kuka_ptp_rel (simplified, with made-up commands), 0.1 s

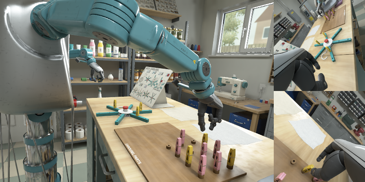R joints 45 84 -64 80 77 -34 19, 441 -597 98, -3 1 -100, 96 -27 -3, 12, tips 15 28 124, 15 67 125, 6 44 74. L joints 52 60 -61 126 70 -58 0, 377 164 153, 0 0 -100, -50 87 0, 6, tips 17 -31 107, 18 -62 108, 6 -44 74. Torso joints 434. Base. Camera -95 -855 316, 62 76 -19, 78 -62 5

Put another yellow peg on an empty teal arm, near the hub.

R: PTP_REL {A1 -0.37, A2 -0.43, A3 -0.13, A4 -0.78, A5 0.80, A6 0.71, A7 -1.32}
R: GRIP(12.3)
L: GRIP(6.9)
